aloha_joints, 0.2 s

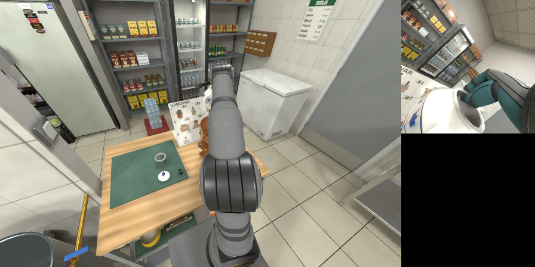R joints 105 -11 76 87 4 28 7, 539 -199 1314, 43 -28 -86, 73 -46 51, 0, tips 13 35 104, 18 44 104, 4 44 105. Torso joints 579. Base. Camera 16 123 1559, 68 -31 -66, -42 -91 0
[1.838, -0.197, 1.320, 1.523, 0.071, 0.485, 0.126, 0.00, 0.013, 0.035, 0.104, 0.018, 0.044, 0.104, 0.004, 0.044, 0.105, 0.579, 0.000, 0.000, 0.000]

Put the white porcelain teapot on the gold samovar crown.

[1.986, -0.247, 1.409, 1.541, 0.034, 0.465, 0.221, 0.00, 0.017, 0.061, 0.090, 0.016, 0.027, 0.095, 0.004, 0.036, 0.101, 0.579, 0.000, 0.000, 0.000]
